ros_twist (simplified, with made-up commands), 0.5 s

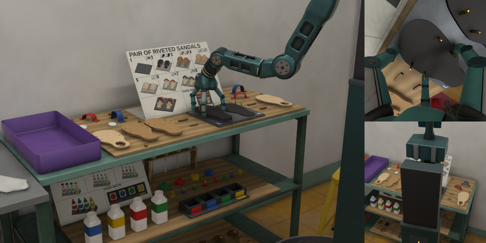R 540 139 43, 0 -1 -100, -100 -10 0, 106, tips 0 -67 153, 65 37 153, -36 21 152. Base. Camera -789 1490 636, 70 -64 -32, -68 -73 -1

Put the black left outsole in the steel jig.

twist: {linear: {x: 0.001, y: 0.000, z: -0.007}, angular: {x: 0.00, y: 0.00, z: 0.00}}
gripper: {position: 0.091}
thumb: {thumb_x: 0.000, thumb_y: -0.002, thumb_z: 0.000}
index: {index_x: 0.000, index_y: 0.002, index_z: -0.002}
middle: {middle_x: 0.000, middle_y: 0.002, middle_z: 0.000}
cmd_vel: {linear: {x: 0.000, y: 0.000}, angular: {z: 0.000}}
